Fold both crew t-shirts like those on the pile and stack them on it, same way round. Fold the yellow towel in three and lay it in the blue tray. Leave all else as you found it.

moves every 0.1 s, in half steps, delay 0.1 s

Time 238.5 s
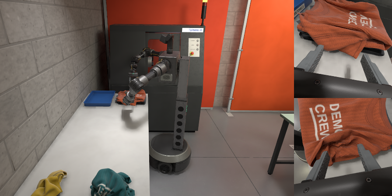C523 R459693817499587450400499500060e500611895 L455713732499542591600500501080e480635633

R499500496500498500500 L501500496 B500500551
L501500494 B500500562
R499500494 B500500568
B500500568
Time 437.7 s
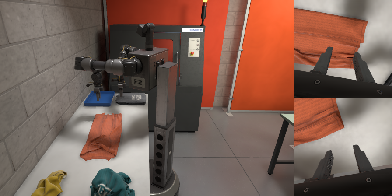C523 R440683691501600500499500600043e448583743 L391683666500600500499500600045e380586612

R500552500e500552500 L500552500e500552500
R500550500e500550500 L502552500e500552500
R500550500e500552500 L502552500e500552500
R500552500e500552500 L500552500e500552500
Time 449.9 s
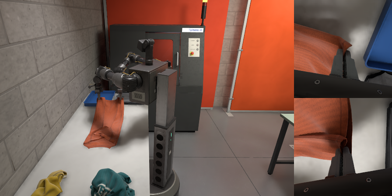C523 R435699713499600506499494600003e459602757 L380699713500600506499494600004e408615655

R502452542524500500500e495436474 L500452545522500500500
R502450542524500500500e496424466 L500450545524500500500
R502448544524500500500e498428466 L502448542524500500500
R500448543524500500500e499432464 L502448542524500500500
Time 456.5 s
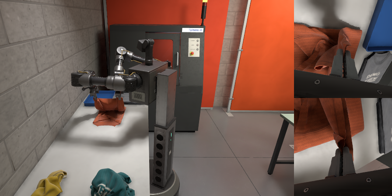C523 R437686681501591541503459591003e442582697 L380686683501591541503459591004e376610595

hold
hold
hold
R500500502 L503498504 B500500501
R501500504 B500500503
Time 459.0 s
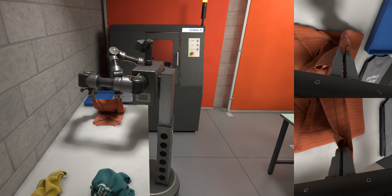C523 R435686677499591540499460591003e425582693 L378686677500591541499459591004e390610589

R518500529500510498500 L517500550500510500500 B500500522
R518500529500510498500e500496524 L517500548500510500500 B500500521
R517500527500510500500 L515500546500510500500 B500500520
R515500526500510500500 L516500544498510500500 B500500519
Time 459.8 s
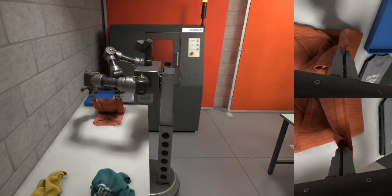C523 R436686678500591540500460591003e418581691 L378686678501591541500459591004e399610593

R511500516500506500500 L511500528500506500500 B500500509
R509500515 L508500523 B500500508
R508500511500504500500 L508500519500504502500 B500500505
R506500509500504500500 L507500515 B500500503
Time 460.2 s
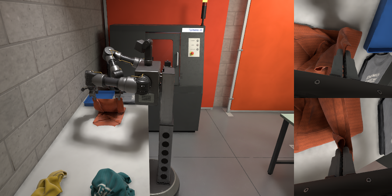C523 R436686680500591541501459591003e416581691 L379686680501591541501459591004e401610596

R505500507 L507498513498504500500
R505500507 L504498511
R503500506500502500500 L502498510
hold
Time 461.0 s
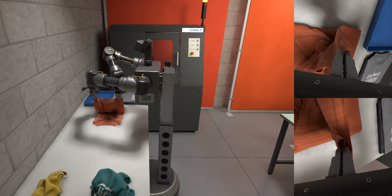C523 R437686681501591541503459591003e415582692 L380686683502592540503460592004e403610599

R500500500
hold
R500500498
R500500500
hold
R501504496 L501504496
R504510489 L502510489
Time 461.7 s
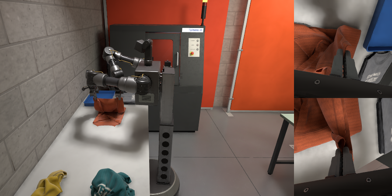C523 R437686681501591541503459591003e415582692 L380686683502592540503460592004e403610599

R505518481 L503518483
R506524477502500500500 L504524477502500500500
R505528473 L505528473
R505530473 L507530472502500500500
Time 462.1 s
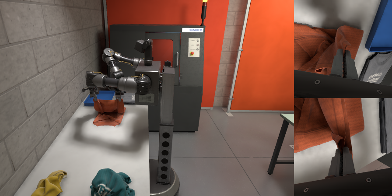C523 R438689678501591541503459591003e415585688 L380689680502591540503460591004e402612596

R505530471 L505530473502500500500
R505530473502500500500 L505532473502502500500
R505532473 L505532473
R507532472 L505530473502500502500
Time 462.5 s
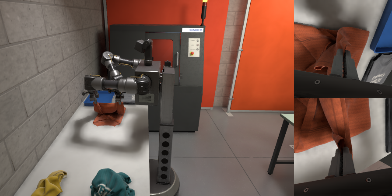C523 R439696672502590543503457590003e414593680 L381696674502591542504458591004e400617588

R507532470 L505532473
R505532471502502502500 L505532473502500500500
R505532473 L505532473
R505532473 L505532473
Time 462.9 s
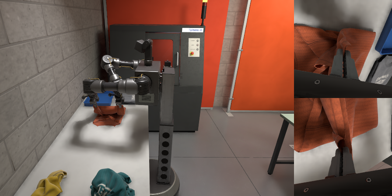C523 R440701667502590543503457590003e414598675 L382701670502590543503457590004e399621583

R505532471 L505532471
R504532469 L505532473
R505532471 L505534473
R505532471 L505532473500502502500
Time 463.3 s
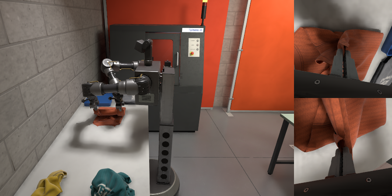C523 R440708662502590544504456590003e415604668 L383707664502590543503457590004e399625578

R505534473 L503532473
R503534473 L503534475
R502534477 L502536479
R499536482498502500500e501544496 L498536480
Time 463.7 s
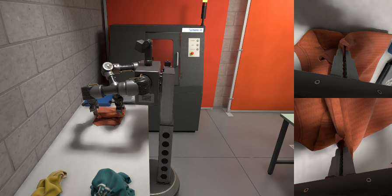C523 R441714657502590544504456590003e416610663 L384714659502590544505456590004e399629574

R497538482e500550502 L497538482
R493538485e500550508 L491538485498500500500
R489538486498500500500e502544502 L492540487
R490534490e502534502 L490534488
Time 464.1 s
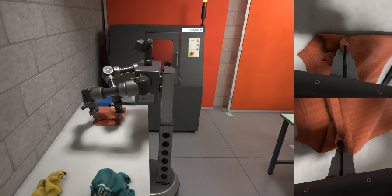C523 R440721653502590544505456590003e417619662 L383721656502590543504457590004e400634572

R490528492496500501500e502526500 L490526492498500500500
R493522493e500518502 L493522493
R495512497e500512502
hold
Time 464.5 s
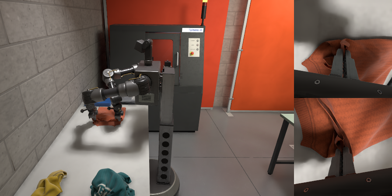C523 R439727651502591542505457590003e417624663 L381727654502590543504457590004e401637573

hold
L500502500
hold
hold
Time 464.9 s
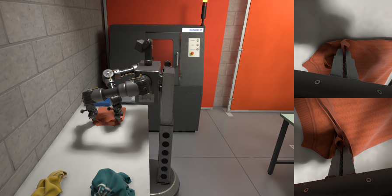C523 R438727651502591542505458591003e417625663 L381727654502591542504457590004e401637573

hold
R494504499 L502502500
R488508500 L502506500
R484510499 L502510500
R484510499 L502510500
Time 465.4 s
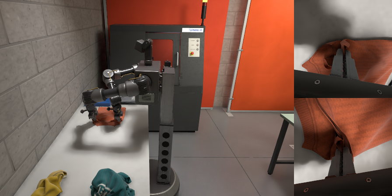C523 R437728651502591542505458591003e417625663 L381728654502591542504458590004e401637573

hold
R494504501
hold
hold
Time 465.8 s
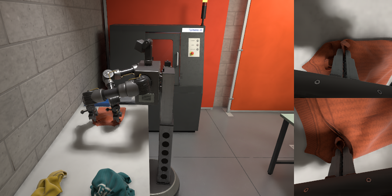C523 R435729651502591542505458591003e417626663 L381729654502591542505457590004e401638573

R500500500
hold
R501500496498500500540 L501502496496500499540
R500498488496500501540 L500502490488500500540
R501498482492498501540 L501500484482500501540
R498498480490498502540 L499498484478500502540
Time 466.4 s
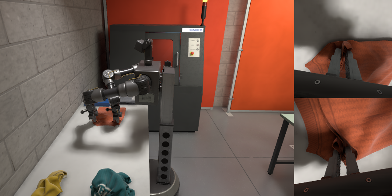C523 R435729650502591541505459591019e417626663 L381730653502592538504462592019e401638574

R500498480490500502539 L501498482478500500534
R500496480490500502500 L501500482478500500500
R500496480490500502500 L501498482478500500500
R498496480492500501500 L501498482480500500500
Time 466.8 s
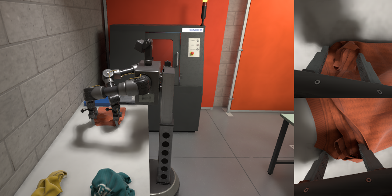C523 R435729646500594535505465594066e417625664 L381729649501597525504475597060e401634580

R499498484494500501500 L501498486484500501500
L500500490490500500500
hold
hold
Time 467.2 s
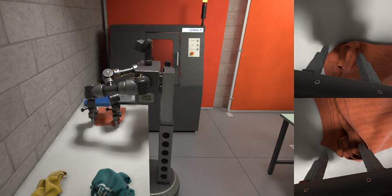C523 R435728644500595532505468595066e417624664 L381729647501599516505484599060e401632585

hold
R500486500496500501500 L500498500
R500472500494500501500 L500496500500500502500
R500460498492500500500
R502460500492500500500 L500496500
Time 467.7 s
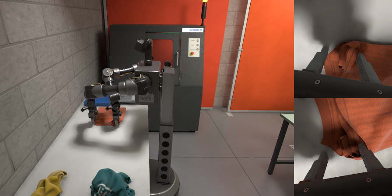C523 R435726643499595530505470595066e416622666 L381729647501599516505484599060e401631585

R499470506487500498500
R498484513484500499500
R497498519481500497500
R498508521483500497500
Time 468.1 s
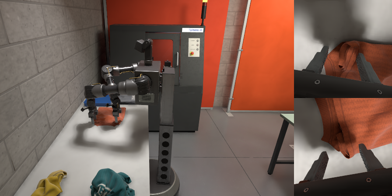C523 R435720645500598521505479598066e412617676 L381728647501599516505484599060e401631585

R501524514489500498500 L500502502
R499536506 L502504500
R500540500 L502504498
R500536498 L502504498
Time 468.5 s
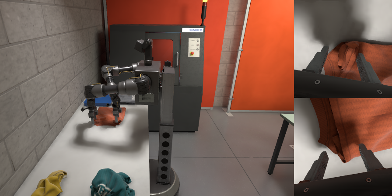C523 R434724647501599514504486599066e411621681 L381729647501599516505484599060e401631585

R502522500
Re501514504
hold
hold
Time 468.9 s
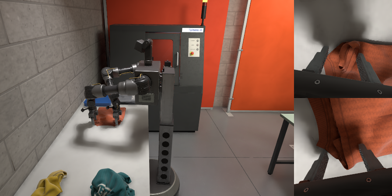C523 R434729647501599515504485599066e412625681 L382729647501599516505484599060e401632585

hold
R500500498500500500503 L500496502500500500514
R500500498 L501492504
R499502496 L503492507498500500500
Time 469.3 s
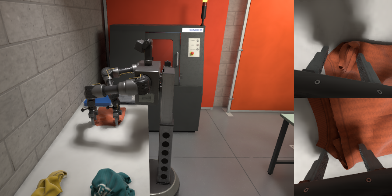C523 R434729647501599515504485599066e412626681 L382729647501599516505484599060e401632585

R500504498500502500500 L503494506496500501500
R500506498 L503500504
R500508500 L500506502
R500512500 L500514502
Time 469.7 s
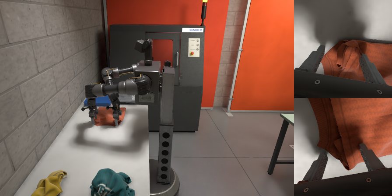C523 R434730647501599514505485599069e412626681 L382728648500599514505486599074e401631587

R500512500 L500518500
R500512500 L500520500
R500508500 L500518500
R502506500
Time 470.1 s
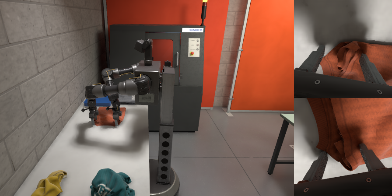C523 R434732646501599515505485599069e412628681 L382731648500599514505486599074e402633588

hold
hold
R500500500
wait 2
L500502500
hold
L500504500
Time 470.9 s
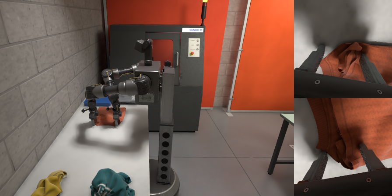C523 R434732646501599515505485599069e412629681 L382732648500599514505486599074e402634588

R500502500
L502504500
hold
R500500500
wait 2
R500500502500500500490 L500504502502500500484
